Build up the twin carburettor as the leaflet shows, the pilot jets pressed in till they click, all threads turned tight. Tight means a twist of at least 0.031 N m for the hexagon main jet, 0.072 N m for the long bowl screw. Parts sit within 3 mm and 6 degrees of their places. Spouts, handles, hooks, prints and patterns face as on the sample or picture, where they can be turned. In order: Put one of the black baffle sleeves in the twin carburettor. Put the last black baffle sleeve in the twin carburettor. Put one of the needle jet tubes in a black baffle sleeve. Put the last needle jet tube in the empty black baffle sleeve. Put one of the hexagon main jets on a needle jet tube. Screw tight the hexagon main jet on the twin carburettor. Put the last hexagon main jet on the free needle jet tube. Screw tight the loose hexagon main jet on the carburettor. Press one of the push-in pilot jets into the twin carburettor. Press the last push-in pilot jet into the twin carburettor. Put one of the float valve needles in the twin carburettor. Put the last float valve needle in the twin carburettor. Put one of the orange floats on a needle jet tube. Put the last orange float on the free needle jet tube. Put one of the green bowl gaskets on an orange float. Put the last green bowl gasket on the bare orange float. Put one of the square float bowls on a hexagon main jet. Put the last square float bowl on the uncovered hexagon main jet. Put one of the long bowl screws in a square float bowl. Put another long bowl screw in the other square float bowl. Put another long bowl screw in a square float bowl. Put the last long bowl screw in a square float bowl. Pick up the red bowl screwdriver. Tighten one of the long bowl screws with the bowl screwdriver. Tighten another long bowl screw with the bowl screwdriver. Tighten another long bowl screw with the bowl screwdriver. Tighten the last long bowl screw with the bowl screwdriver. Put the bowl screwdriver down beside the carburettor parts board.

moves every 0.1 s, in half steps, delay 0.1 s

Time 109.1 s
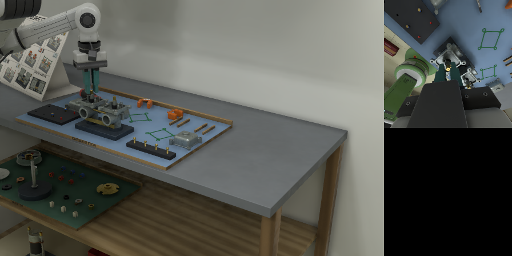C523 R425644652500600500580500560015e346608649

R500500500500412500491e504514493
R500500500500448500500e501508496
R500500498500480500500
hold
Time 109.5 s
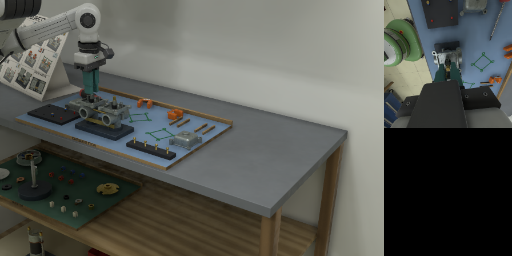C523 R425644652500600500547500588011e346610648

hold
R500500500
hold
R500500500500500500497
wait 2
R500500500500548500500e490470516
R500500500500598500500
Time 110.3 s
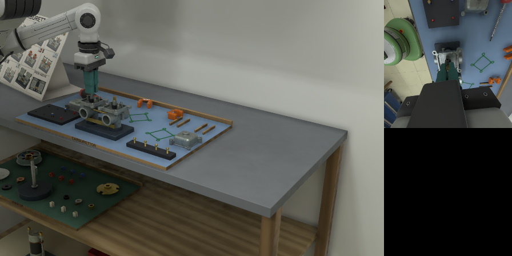C523 R425644652500600500550500586008e346608649

R500500500500618500500
R500500500500620500500e489440530
R500500500500620500500
R500500500500620500500
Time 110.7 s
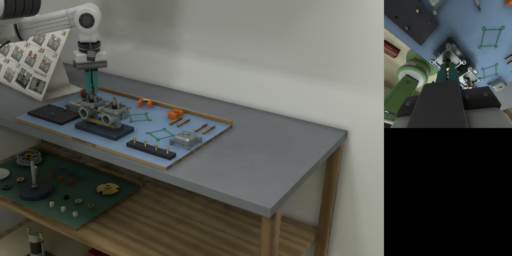C523 R425644652500600500600500508008e343595656

R500500500500620500500e497442526
R500500500500620500500
R500500500500620500500
R500500500500620500500
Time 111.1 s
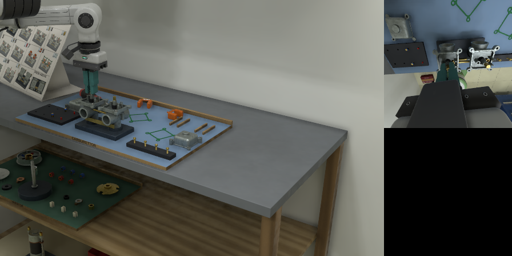C523 R425644652500600500570500429008e343584660

R500500500500620500500e506448520
R500500500500618500500
R500500500500616500500
R500500500502616500500e502476509
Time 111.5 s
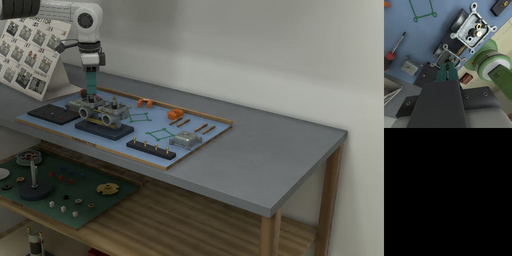C523 R425644652500600499503499400008e344574664

R500500500502616500500e502496502
R500500500500614500500
R500500500500614500500e498500500
R500500500500614500500
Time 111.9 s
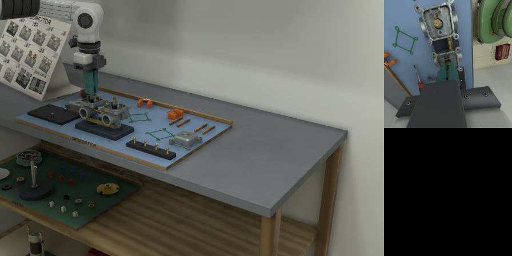C523 R425645652500600500428500431008e345573664

R500500500500614500500e495510497
R500500500500614500500
R500500500500614500500e500508498
R500500500500614500500e498502500
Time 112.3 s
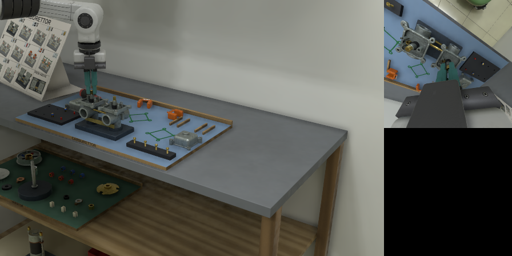C523 R425645652500600500402500517008e345573664

R500500500500614500500e498502500
R500500500500614500500e498496502
R500500500500592500507e500500500
R500500500500546500500
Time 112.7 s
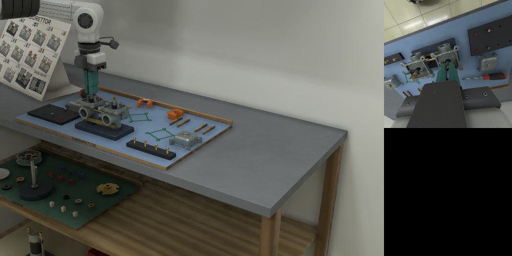C523 R425645652500600500437500577008e345573664

R500498500500488500500
R500498500500432500500
R500500500500396500500
R500500500500382500500
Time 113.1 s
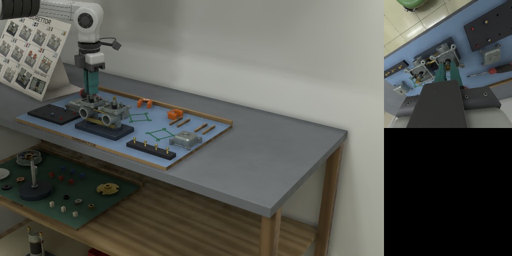C523 R425644652500600500422500563015e344577663

R500500500500382500500
R498500500500382500500
R500500500502382500500
R500500500500382502500
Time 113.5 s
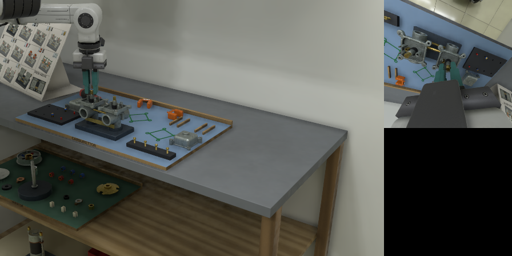C523 R425645653500600500402500482015e343588659

R500500500500382500500
R498500500500380500500
R500498498500380500500
R502498498500382502500
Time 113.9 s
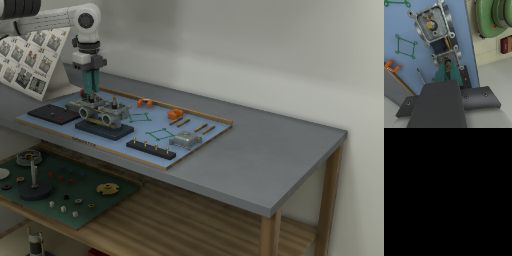C523 R425644652501600500460500408015e343599653

R500500500500384502500
R498500500500388500500
R500500500502390500500e507524487
R500500498500392502500e503502503
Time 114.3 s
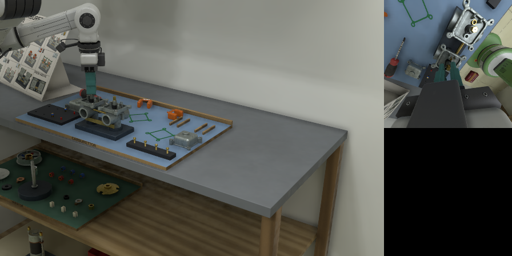C523 R425644652501600500531500405015e346609648

R500500500500392502500e504502501
R500500500500392500500e500502498
R500498500500392500500e500500498
R500498500500394500500e500504498
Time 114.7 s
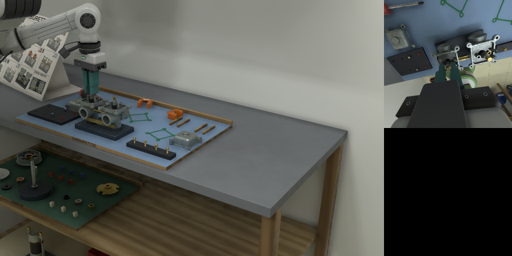C523 R425645652500600500589500455015e346609648

R500500500500392500500e500500500
R500500500500392500500e497494503
R500500500500392500500e500500500
R500500498500392500500e500500500
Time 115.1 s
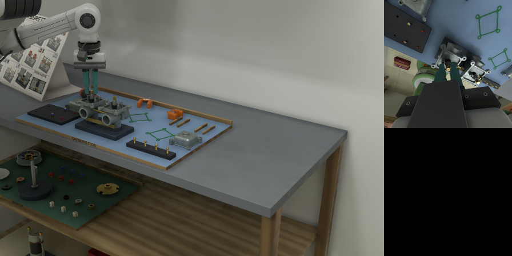C523 R425644652500600500595500531015e346609648

R500500498500392500500e506514491
R500498500500404500491
R500500500500442500500e506518489
R500500500500476500500e499496504
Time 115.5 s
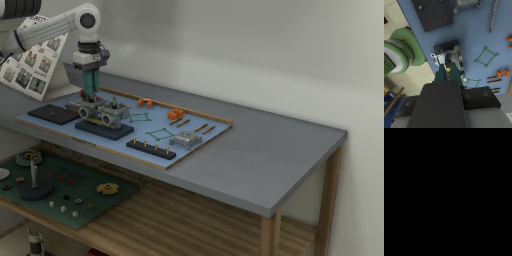C523 R425645652500600500550500587015e347613646

hold
hold
hold
hold
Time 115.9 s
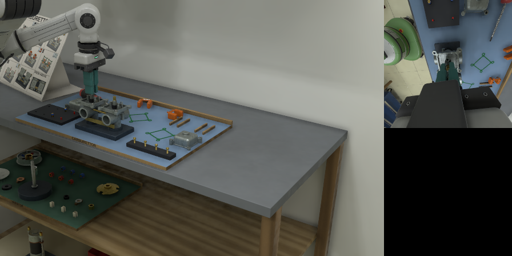C523 R425645652500600500547500588008e347612647

hold
R500500500500548500500
R500500500500596500500e486450528
R500500500500616500500
R500500500500616500500e487438532
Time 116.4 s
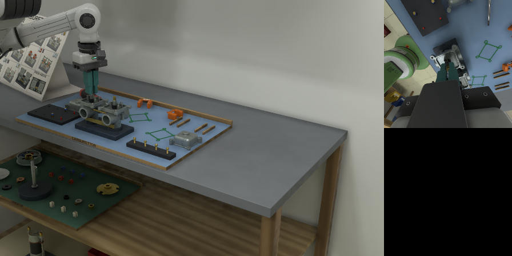C523 R425645652500600500586500551008e345604651

R500500500500616500500
R500500500500618500500
R500500500500618500500
R500500500500618500500e498442526
